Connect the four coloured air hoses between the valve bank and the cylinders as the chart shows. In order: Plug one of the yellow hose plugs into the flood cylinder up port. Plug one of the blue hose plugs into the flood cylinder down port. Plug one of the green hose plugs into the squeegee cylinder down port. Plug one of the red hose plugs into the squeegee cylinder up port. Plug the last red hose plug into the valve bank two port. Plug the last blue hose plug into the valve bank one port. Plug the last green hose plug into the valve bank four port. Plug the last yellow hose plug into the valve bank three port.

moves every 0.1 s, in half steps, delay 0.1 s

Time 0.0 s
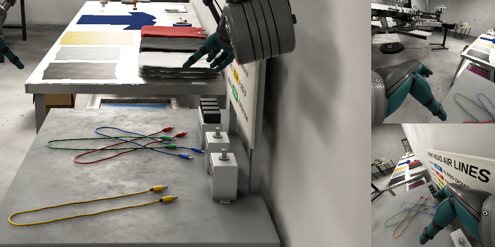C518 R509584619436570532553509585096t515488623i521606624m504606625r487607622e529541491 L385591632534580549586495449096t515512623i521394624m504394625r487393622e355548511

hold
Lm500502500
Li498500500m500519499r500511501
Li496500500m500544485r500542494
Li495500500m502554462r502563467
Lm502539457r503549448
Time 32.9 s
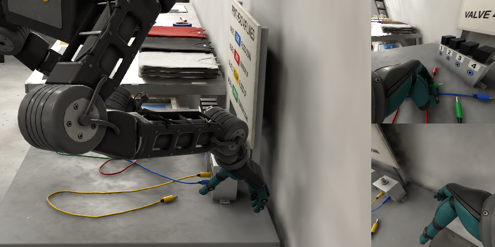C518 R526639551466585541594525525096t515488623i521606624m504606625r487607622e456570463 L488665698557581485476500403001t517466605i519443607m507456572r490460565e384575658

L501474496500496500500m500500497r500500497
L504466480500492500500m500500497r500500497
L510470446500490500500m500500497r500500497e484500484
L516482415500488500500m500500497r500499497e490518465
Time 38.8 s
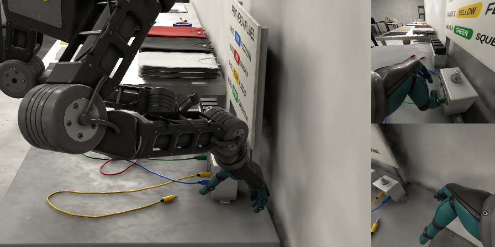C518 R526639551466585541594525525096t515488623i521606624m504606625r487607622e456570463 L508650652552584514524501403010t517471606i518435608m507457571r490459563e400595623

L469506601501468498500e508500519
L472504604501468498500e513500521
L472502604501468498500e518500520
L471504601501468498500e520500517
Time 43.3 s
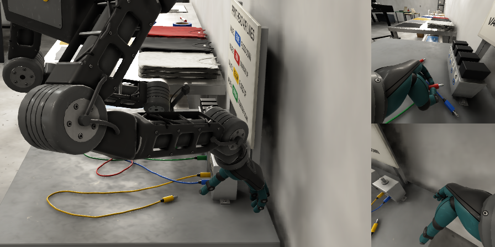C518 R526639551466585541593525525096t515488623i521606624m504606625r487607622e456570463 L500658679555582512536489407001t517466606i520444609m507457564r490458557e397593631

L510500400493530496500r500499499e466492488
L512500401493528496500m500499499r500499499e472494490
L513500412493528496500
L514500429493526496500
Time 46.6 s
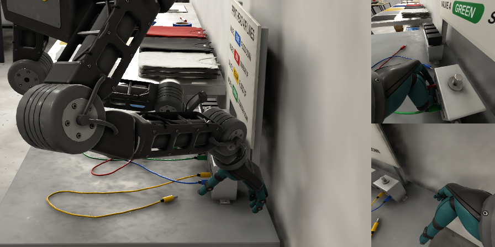C518 R525640551466584541593525525096t515488623i521606624m504606625r487607622e456570463 L514658653548587490514481403000t514465605i518444609m507455563r490457555e405595628

hold
L512496502
L499500502
L492500501
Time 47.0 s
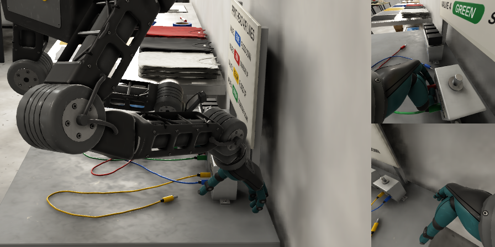C518 R525639551466585541594525525096t515488623i521606624m504606625r487607622e456570463 L514658653549586490514481403000t514465606i518444609m507455563r490457555e404595628

L489502501
L489502501t504482489i504518487
Lt504479487i505520485
hold
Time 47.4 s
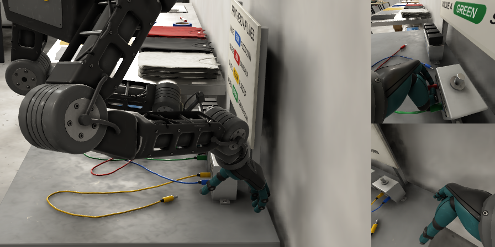C518 R526639551466585541594525525096t515488623i521606624m504606625r487607622e456570463 L513658653550586490513481403001t516465606i518444609m507455563r490457555e403594628

hold
L497500500t501489494i502511493
L502500501t500500499i500501500
L502498501t500502500i500498500
L499492502t501505501i500496500
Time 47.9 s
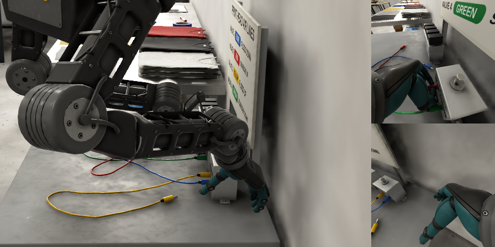C518 R526639551466585541594525525096t515488623i521606624m504606625r487607622e456570463 L513658653549586490514481403002t515466606i518443609m507455563r490457555e403595628

L491474505500496500500t501508500i499491499m500501503r500501503
L481456510502492501500t501505500i499492499m500501507r500502506
L471460526504482501500t501500499i499496499m500501508r500503507e483496502
L466478542507474501500t501498500m499500506r500501506
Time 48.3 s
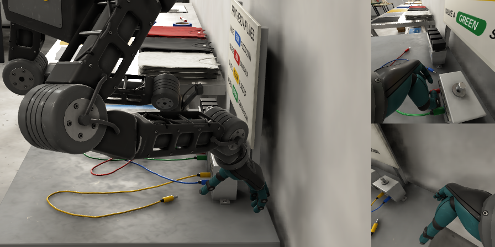C518 R526639551466585541594525525096t515488623i521606624m504606625r487607622e456570463 L510651655550587495520483404012t517473606i517435608m507457569r490459561e400594628

L460492561508468499500m499500504r500500504
L456500572508464499500m500500503r500500503
L451504579509464502500e497500500
L451504579509464502500e501500506
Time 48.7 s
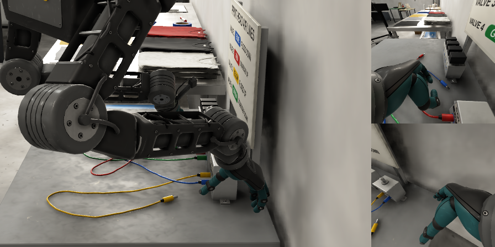C518 R526639551466585541594525525096t515488623i521606624m504606625r487607622e456570463 L500650670549586512543488410010t517471607i517435608m506457573r490460566e399594627

L452504580510464500500e505500504
L454504578510462500500e510502503
L455504574509462502500e516502503
L458504569509464502500e520504504
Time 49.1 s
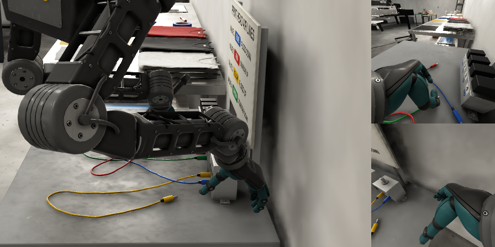C518 R526639551466585541594525525096t515488623i521606624m504606625r487607622e456570463 L490651688543585530565494425010t517471607i517435608m506457574r490460566e400594628

L461510563510466500500e522504505
L463516560510468500500
L461526566507472501500
L461534569504478501500
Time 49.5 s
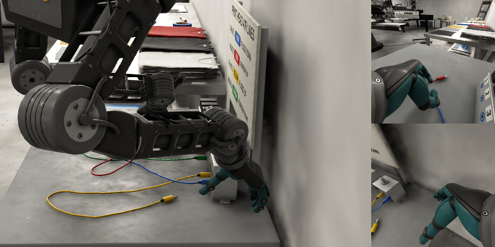C518 R526639551466585541594525525096t515488623i521606624m504606625r487607622e456570463 L482654702534583544581498441010t517471607i517435608m506457574r490460566e405595630

L467532556504484501500
L478524536504488501500
L490514515
L498504506500496500500
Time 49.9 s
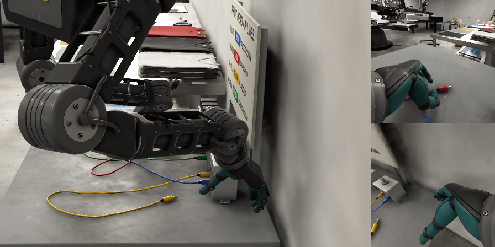C518 R526639551466585541594525525096t515488623i521606624m504606625r487607622e456570463 L476660711529582549586500449010t517471607i517435608m506457574r490460566e409595632

L499500502
hold
hold
L507508516500506500500
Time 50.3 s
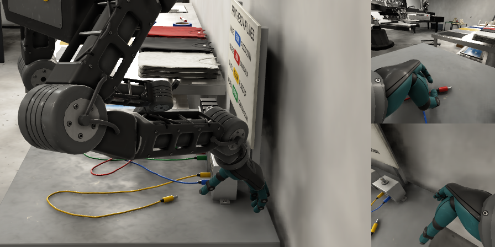C518 R526639551466585541594525525096t515488623i521606624m504606625r487607622e456570463 L476660711529582549586500450010t517471607i517435608m506457574r490460566e409595632

L515516533500508500500
L516522537500508500500e520494529
L516524528500506500500
L507524516500504500500
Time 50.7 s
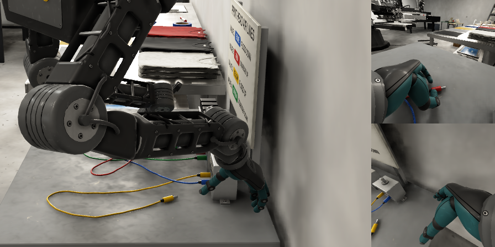C518 R526639551466585541594525525096t515488623i521606624m504606625r487607622e456570463 L479664718531582548584500445010t517471607i517435608m506457574r490460566e413594637

L505518507
hold
hold
hold
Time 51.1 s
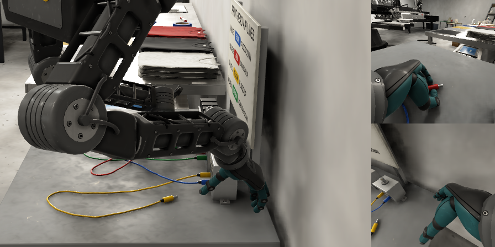C518 R526639551466585541594525525096t515488623i521606624m504606625r487607622e456570463 L480666718532582548583500445010t517471607i517435608m506457574r490460566e414594637

hold
Lt500495500i501505500
L500502500
Li501505500
Li500505500
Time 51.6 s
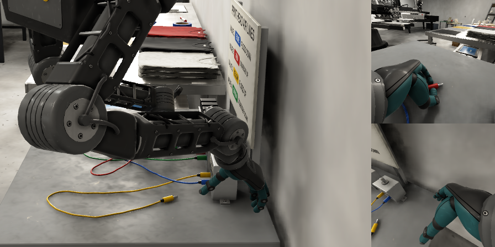C518 R526639551466585541594525525096t515488623i521606624m504606625r487607622e456570463 L480666718532582548583500445004t517467607i518440608m506457574r490460566e414594637

Lt500499500i500505500
Lt500502499i500501499
Lt501495497i502506496m500500499r500500499
Lt502488493i503512492m500500497r500500497
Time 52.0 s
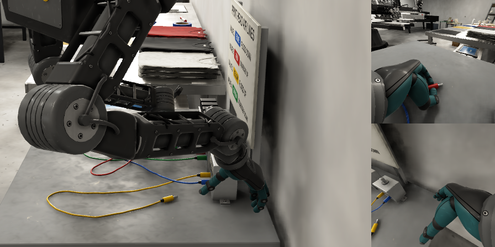C518 R526639551466585541594525525096t515488623i521606624m504606625r487607622e456570463 L480666718532582548583500445002t518467606i519443607m507457574r490460566e414594637

Lt502483491i503516491
Lt501486492i500514492m500500497r500500497
Lt502488494i498511494m500500497r500500497
Lm500500497
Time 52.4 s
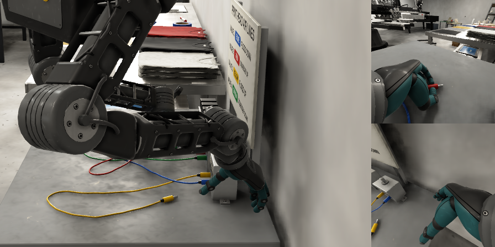C518 R526639551466585541594525525096t515488623i521606624m504606625r487607622e456570463 L480666718532582548583500445000t517465606i519443608m507457569r490460562e414594637

Lt502491495i502510494m500500497r500500497
Lt501494497i502508496m500500497
Lm500500497r500499497
L500498500m500500497
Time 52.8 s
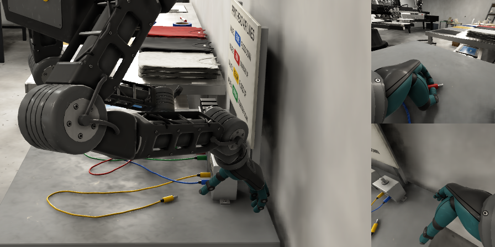C518 R526639551466585541594525525096t515488623i521606624m504606625r487607622e456570463 L480666718532582547583500445001t517466606i519443608m507457565r490459558e414594637

L501486498500504500500i501508495m500499498r500499498
L503470500500510500500
L506462499500518500500
L513466497500526500500m500499499r500498499
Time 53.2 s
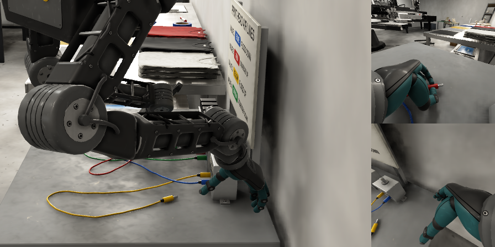C518 R526639551466585541594525525096t515488623i521606624m504606625r487607622e456570463 L481661718535582545579500439001t517466606i519443608m507456563r490458556e410593637

L518478494500532500500
L518488494501536498500
L518494494501536498500e459484521
L518496494500536500500t500493496
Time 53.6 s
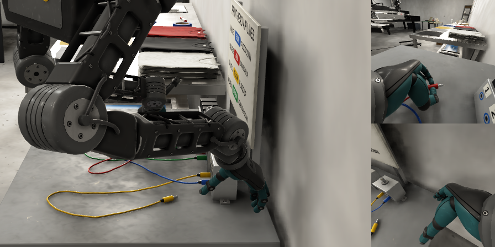C518 R526639551466585541593525525096t515488623i521606624m504606625r487607622e456570463 L485658716545582535562500422002t517466606i519443608m507455563r490457556e402591640

L522498495500536500500t500494497
L524500493500536500500t500493496i501509494
L525500492500536500500t500494497i501508495
L525500492501536498500
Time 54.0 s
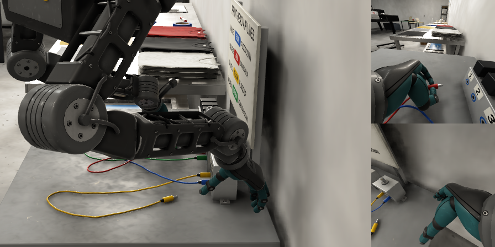C518 R526639551466585541594525525096t515488623i521606624m504606625r487607622e456570463 L490658714552582523540500408001t517466606i519443608m507455563r490457556e397588645

L524500493501536498500
L519500495500536500500t500493496i501509494
L528498497498534499500t501491495i502511493
L543500499498528499500t500493496i502509494
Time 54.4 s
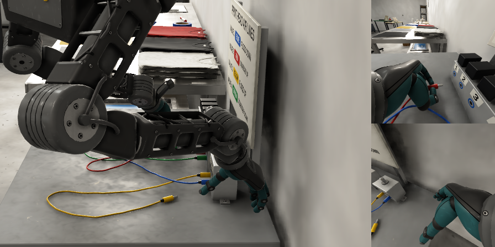C518 R526639551466585541594525525096t515488623i521606624m504606625r487607622e456570463 L495658713556582509515500401001t517466606i519443608m507455563r490457556e395585650

L548502501500518500500t500494497i502508495
L538502501500510500500e527498517
L524502499500506500500i501508495
hold
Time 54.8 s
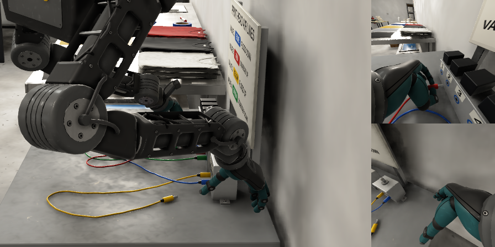C518 R526639551466585541594525525096t515488623i521606624m504606625r487607622e456570463 L503658713557582503505500400001t516466606i520443608m507455563r490457556e400584654

L503500500
hold
L502500501
hold
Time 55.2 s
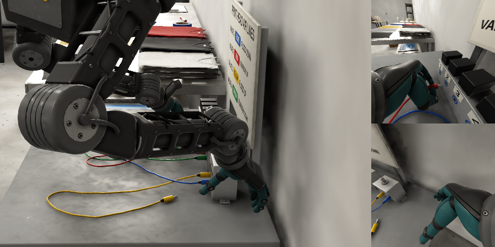C518 R526639551466585541594525525096t515488623i521606624m504606625r487607622e456570463 L504658713557582503505500400001t516466606i519443608m507455563r490457556e400584654

hold
hold
L504498501499496507500
L512496502498492512500
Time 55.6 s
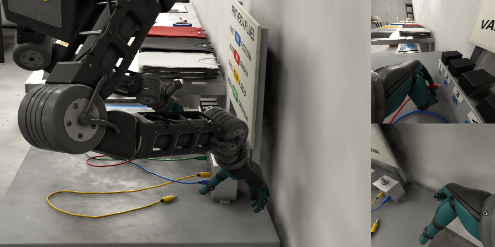C518 R525639551466585541594525525096t515488623i521606624m504606625r487607622e456570463 L504659713556583504506500400001t516466606i519443608m507455563r490457556e401584654

L517494501500492510500t500493496i502509494
L513498503499494507500t500494497i502509495
L509500502
L510500500i501508495
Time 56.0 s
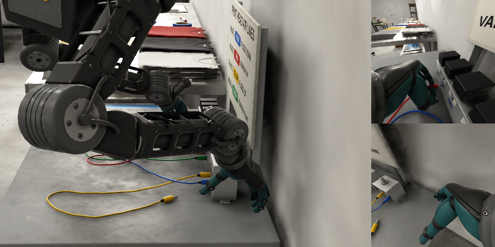C518 R526639551466585541594525525096t515488623i521606624m504606625r487607622e456570463 L506658713551586505511500401002t516466606i520443608m507455563r490457556e405585654

hold
Lt500493496i501509494
Lt501491496i502511493
Lt501490495i502513492
